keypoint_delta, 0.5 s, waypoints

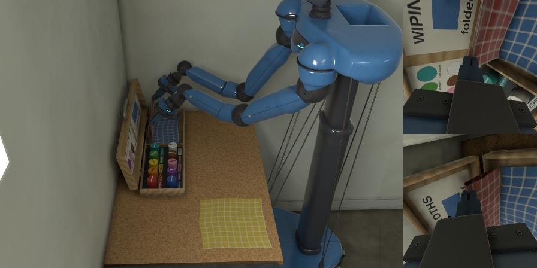R -229 1193 1897, -68 73 -3, 73 68 2, 2. L -222 1193 1678, -69 73 -3, 73 69 2, 2. Base. Camera 2154, 0 60 80, 100 -1 0

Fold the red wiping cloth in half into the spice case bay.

R525525500517516502513508502 L525524501512508501517517501 B500500500
